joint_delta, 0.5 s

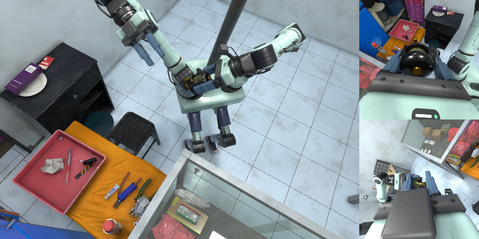R joints -22 -34 -11 57 4 95 8, 142 -344 631, 76 44 -48, 8 -80 -59, 34. L joints -42 13 22 73 14 70 115, 165 -196 502, -21 -77 -61, -88 42 -22, 76. Torso joints 153. Camera 632 -415 1158, -45 15 -88, 24 97 4

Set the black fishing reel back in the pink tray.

R599359600743534510675500 L433537496447402524566461
